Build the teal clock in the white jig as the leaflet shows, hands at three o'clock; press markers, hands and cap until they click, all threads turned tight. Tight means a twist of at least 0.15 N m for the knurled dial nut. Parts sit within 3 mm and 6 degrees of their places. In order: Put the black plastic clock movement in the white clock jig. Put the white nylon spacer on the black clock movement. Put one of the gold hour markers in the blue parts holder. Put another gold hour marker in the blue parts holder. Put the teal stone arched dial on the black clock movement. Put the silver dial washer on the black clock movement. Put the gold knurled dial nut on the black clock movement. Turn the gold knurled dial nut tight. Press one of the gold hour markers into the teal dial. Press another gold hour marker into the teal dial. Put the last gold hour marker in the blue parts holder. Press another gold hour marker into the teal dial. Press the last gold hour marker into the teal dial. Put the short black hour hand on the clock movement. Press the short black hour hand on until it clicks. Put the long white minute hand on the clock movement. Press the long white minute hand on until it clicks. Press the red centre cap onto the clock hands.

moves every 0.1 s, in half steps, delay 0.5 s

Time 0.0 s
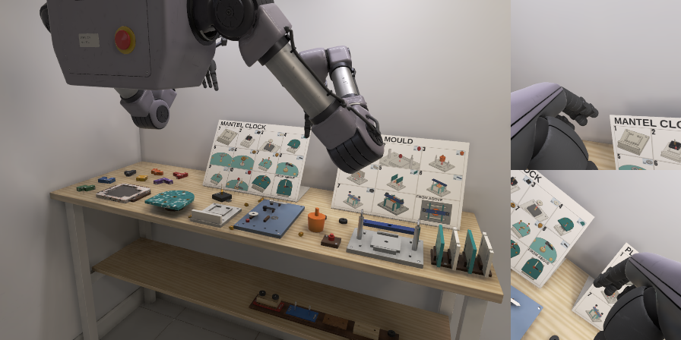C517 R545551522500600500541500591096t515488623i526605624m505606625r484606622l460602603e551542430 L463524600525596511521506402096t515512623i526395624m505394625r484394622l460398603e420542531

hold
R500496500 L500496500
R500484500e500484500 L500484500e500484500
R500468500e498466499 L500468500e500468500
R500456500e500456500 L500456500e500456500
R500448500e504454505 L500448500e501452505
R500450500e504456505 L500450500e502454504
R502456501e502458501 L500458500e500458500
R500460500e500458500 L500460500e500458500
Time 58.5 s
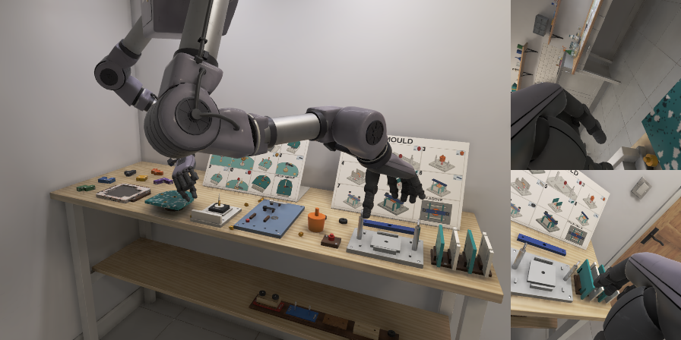C517 R571575433511599508580486558096t515488623i526605624m505606625r484606622l460602603e472525383 L450610532546584471528517594011t515471624i522435626m505457574r489460566l473462559e388512547

L500538500
L500532500
L500524500
L500518500
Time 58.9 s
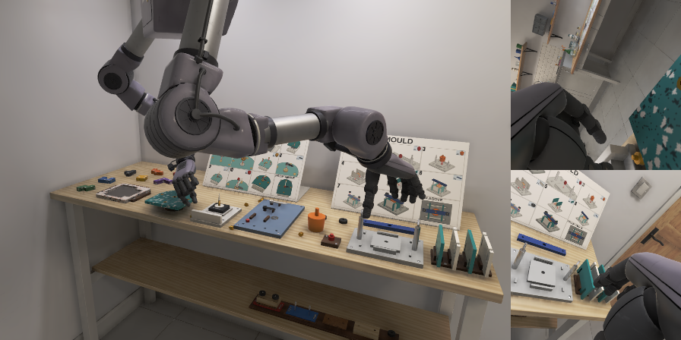C517 R571575433511599508580486558096t515488623i526605624m505606625r484606622l460602603e472525383 L450617532546584471528518594011t515471624i522435626m505457574r489460566l473462559e393518545

L501518498
L503516495
Lt505504501
Lt503502501
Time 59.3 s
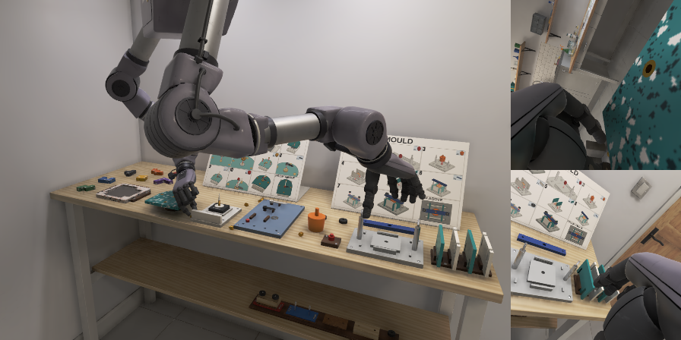C517 R571575433511599508580486558096t515488623i526605624m505606625r484606622l460602603e472525383 L450624532546584471528518594011t515471624i522435626m505457574r489460566l473462559e398522543

hold
L504504498t503503501
L505504496
L508502495t504504501
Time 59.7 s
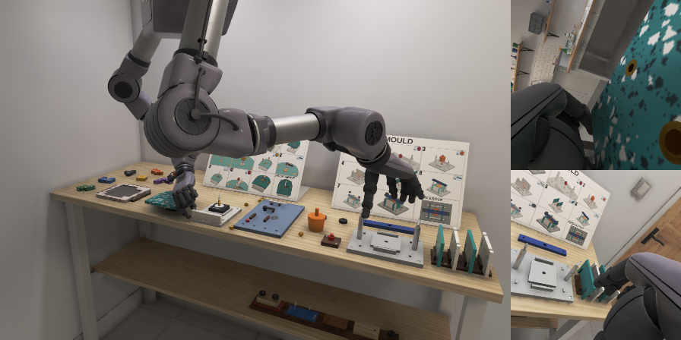C517 R571575433511599508580486558096t515488623i526605624m505606625r484606622l460602603e472525383 L449626533546584471528517594009t513470624i522435626m505457574r489460566l473462559e399522543

L507504497
Lt502501501i500502500
Lt500497501i499505500
L505506496
Lt500496500i499505500
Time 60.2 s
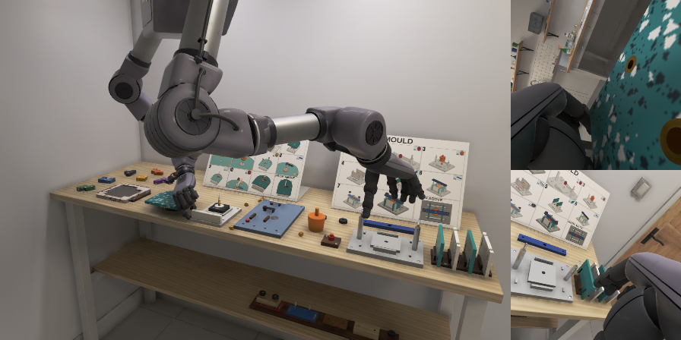C517 R571575433511599508580486558096t515488623i526605624m505606625r484606622l460602603e472525383 L449626532546584471528517594010t515470624i522435626m505457574r489460566l473462559e399522543

Lt501495500i500505500
Lt501494500i499505500
Li499506500
Lt502496499i500503499
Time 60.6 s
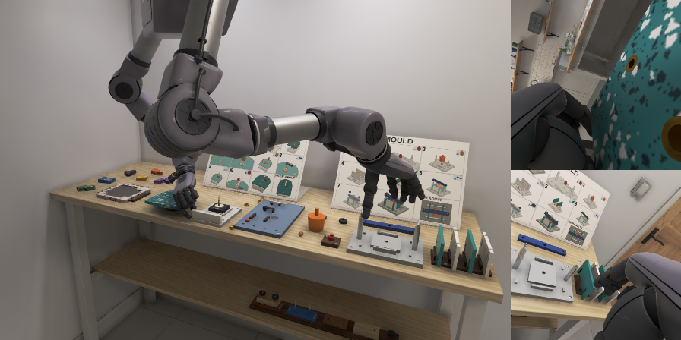C517 R571575433511599508580486558096t515488623i526605624m505606625r484606622l460602603e472525383 L449626533546584471528517594006t514469625i522439626m505457574r489460566l473462559e399522543

Lt502492497i500506497m500500498r500500498l500500498
Lm500500497r500500497
Lt502490498i500507498m500500497l500500497
Lm500500497r500500497
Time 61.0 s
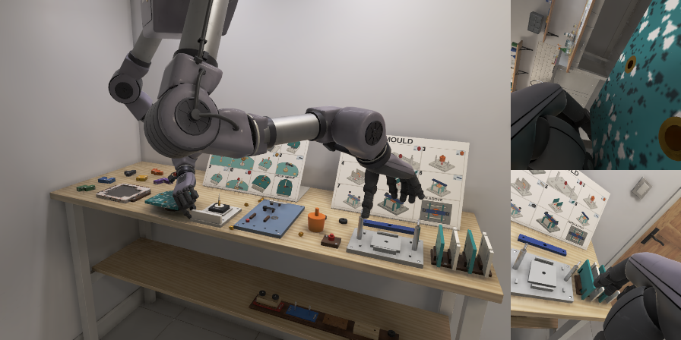C517 R571575434511599508580486558096t515488623i526605624m505606625r484606622l460602603e472525383 L449626533546584472528517595003t514467625i521443626m505457574r489460566l473462559e399522543

hold
Lm500500497r500500497l500500498
hold
hold
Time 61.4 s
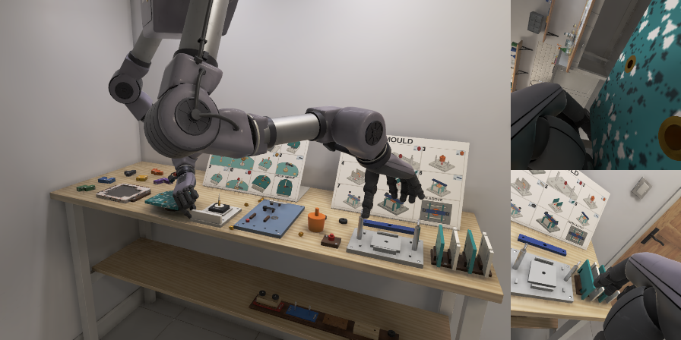C517 R571575434511599508580486558096t515488623i526605624m505606625r484606622l460602603e472525383 L449626533546584472528517595002t514467624i521444625m505456571r489460564l473462557e399523543

L505504496m500500498r500499498l500499499
L501500498
L497496501
L496490502
L495484504t502493498i500506498r500500501
L493480503m500500501
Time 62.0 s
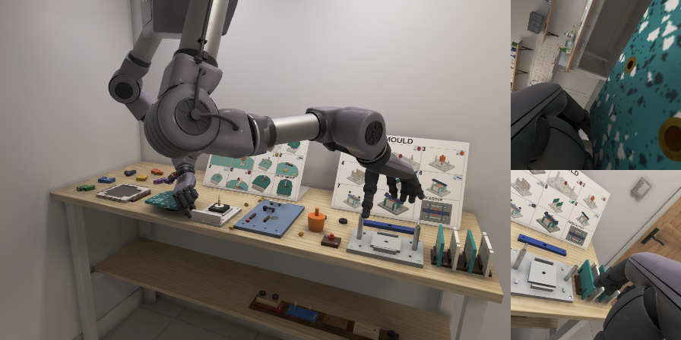C517 R571575433511599508580486558096t515488623i526605624m505606625r484606622l460602603e472525383 L449626533546584472528517595002t514467625i521444626m505456568r489460560l473462554e399522543

L495472501
L496464502r500500501l500500501
L496462502
L497468501
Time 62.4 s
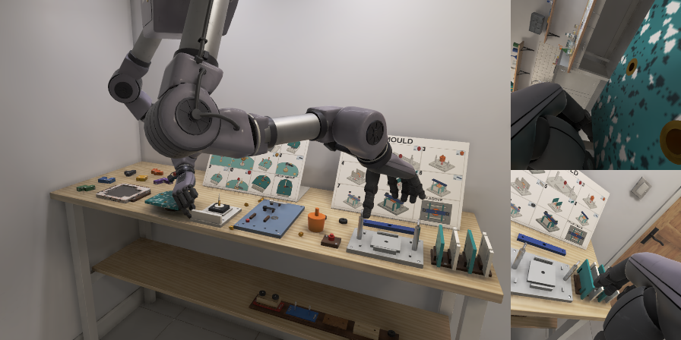C517 R571575433511599508580486558096t515488623i526605624m505606625r484606622l460602603e472525383 L449625533546584471528517594001t514466625i521444626m505456566r488459559l473461554e398521544

L497480501498500499500
hold
hold
hold
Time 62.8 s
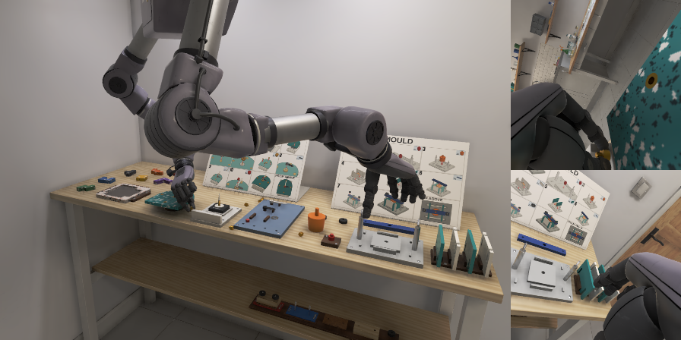C517 R571575433511599508580486558096t515488623i526605624m505606625r484606622l460602603e472525383 L448618534546584471528517594001t514466625i521444626m505456567r488459560l473461554e392516546

L500492500
L502480501
L501472505503502502500
L502470513508504507500
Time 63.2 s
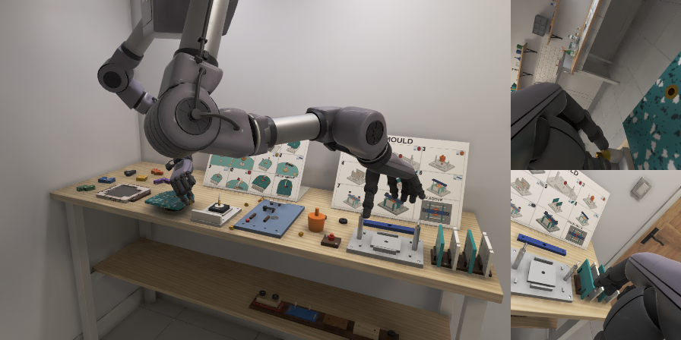C517 R571575433511599508580486558096t515488623i526605624m505606625r484606622l460602603e472525383 L447615534546584470528518594001t514466625i521444626m505456567r488459560l473461555e390514548

L503482523513508513500
L505494531519512519500
L507502535523514521500
L507502539524514522500
L507502539524514522500
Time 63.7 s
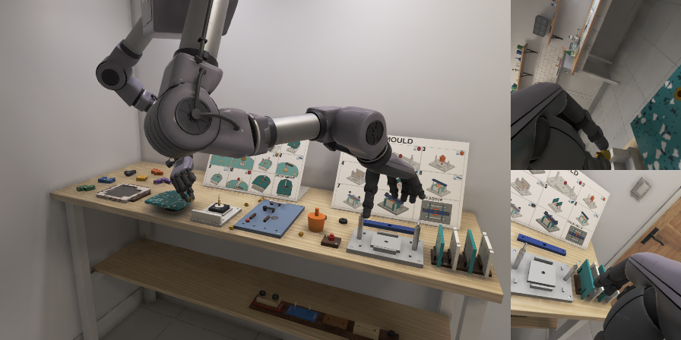C517 R571575433511599508580486558096t515488623i526605624m505606625r484606622l460602603e472525383 L447610535545585471529517594001t514466625i521444626m505456567r488459560l473461555e387511550

L507502539525514524500
L508504537525514524500t501492498i499507498
L508504537525516524500r500500499l500500499
L507504539525516524500i499508497m500500499
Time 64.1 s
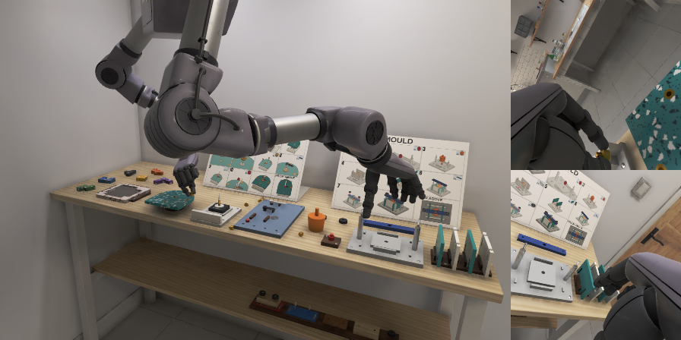C517 R571575433511599508580486558096t515488623i526605624m505606625r484606622l460602603e472525383 L448609542531593481536508593001t514466625i521444626m505456567r488459560l473461555e390513549

L507504539526514523500t502492498
L505504538524514522500
L504506535523514523500
L506508536525514524500
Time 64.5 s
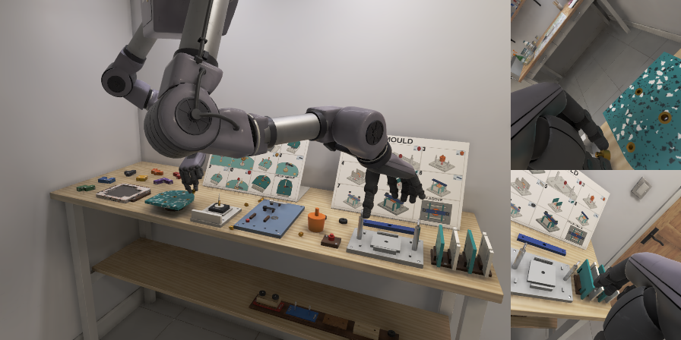C517 R571575433511599508580486558096t515488623i526605624m505606625r484606622l460602603e472525383 L448610551513599496545498589001t513466625i521444626m505456567r488459560l473461555e397521543

L506510536525516524500
L504512535525516524500
L505514538525516524500
L504516535525516524500
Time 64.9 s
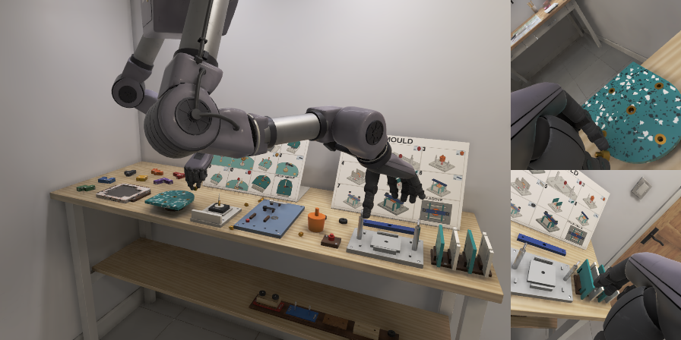C517 R571575433512599508580486558096t515488623i526605624m505606625r484606622l460602603e472525383 L449610560497599513556491583001t513466625i521444626m505456566r488459559l473461554e407528536

L504520535525516524500
L504524535524514522500
L504526535523514521500
L504534528519514519500
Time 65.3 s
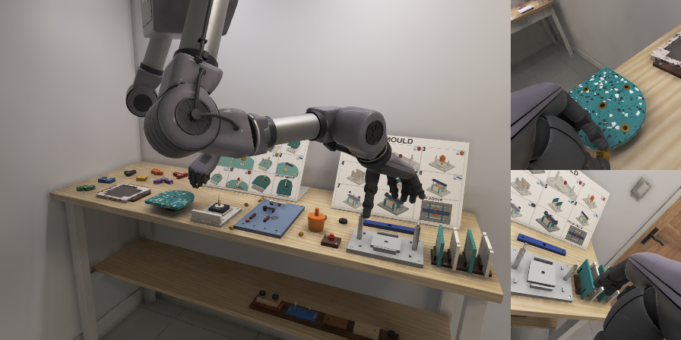C517 R571575433512599508580486558096t515488623i526605624m505606625r484606622l460602603e472525383 L450612569483593531566487574001t513466625i521444626m505456566r488459559l473461554e419533531

L504542521515510514500t503492498
L502538513511506509500
L501526505504504505500
L500520500
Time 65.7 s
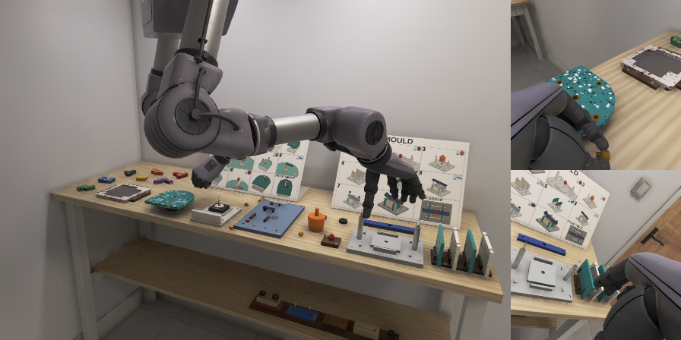C517 R571575433512599508580486558096t515488623i526605624m505606625r484606622l460602603e472525383 L450616578472582550575487564001t513466625i521444626m505456566r488459559l473461554e430537530

L500518500t503493498i499506498
L498510499500500500500m500500501
L500504500r500500501
Ll500500501
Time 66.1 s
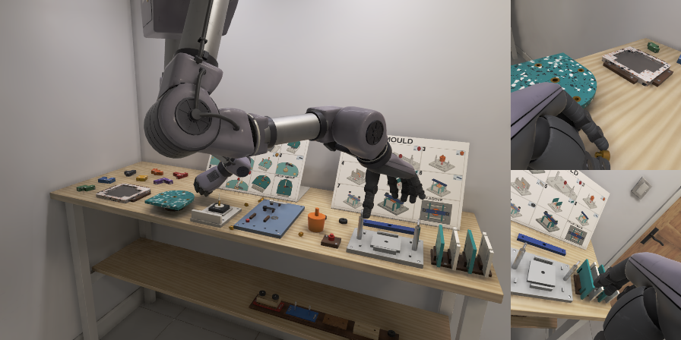C517 R571575433512599508580486558096t515488623i526605624m505606625r484606622l460602603e472525383 L450623583468574559580488558001t513466625i521444626m505456566r488459559l473461554e439538531

hold
Lt501495499i499505498
Lt501498500i500502500l500500499
Lt500501500i500499500l500500499
